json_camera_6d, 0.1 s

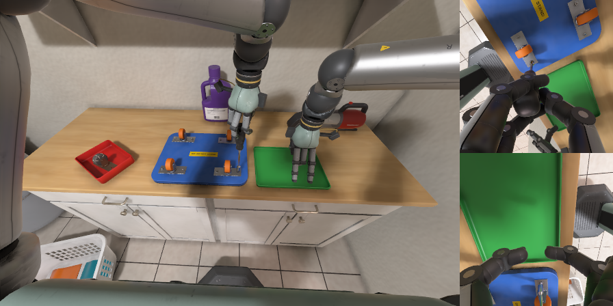R 231 17 555, -1 68 73, -4 73 -68, 20, tips 0 -20 129, 23 102 129, 0 18 131, -23 99 132. L 40 -75 483, -2 65 76, 56 -62 54, 24, tips 0 10 145, 23 7 141, 0 -31 146, -23 10 141. Base. Camera 543, 0 -68 -74
{"right": {"position": [0.231, 0.017, 0.555], "rotation": [0.999, 0.041, -0.022, -0.045, 0.733, -0.678], "gripper": 0.020, "thumb": [0.000, -0.020, 0.129], "index": [0.023, 0.102, 0.129], "middle": [0.000, 0.018, 0.131], "ring": [-0.023, 0.099, 0.132]}, "left": {"position": [0.040, -0.075, 0.483], "rotation": [-0.826, -0.442, 0.350, 0.563, -0.621, 0.545], "gripper": 0.024, "thumb": [0.000, 0.010, 0.145], "index": [0.023, 0.007, 0.141], "middle": [0.000, -0.031, 0.146], "ring": [-0.023, 0.010, 0.141]}, "base": [0.000, 0.000, 0.000]}

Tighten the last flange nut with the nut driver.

{"right": {"position": [0.231, 0.017, 0.555], "rotation": [0.999, 0.041, -0.023, -0.046, 0.733, -0.679], "gripper": 0.020, "thumb": [0.000, -0.020, 0.129], "index": [0.023, 0.103, 0.129], "middle": [0.000, 0.018, 0.131], "ring": [-0.023, 0.103, 0.128]}, "left": {"position": [0.035, -0.076, 0.484], "rotation": [-0.991, -0.121, 0.054, 0.127, -0.742, 0.658], "gripper": 0.009, "thumb": [0.000, -0.003, 0.139], "index": [0.023, 0.006, 0.141], "middle": [0.000, -0.007, 0.139], "ring": [-0.023, 0.010, 0.141]}, "base": [0.000, 0.000, 0.000]}
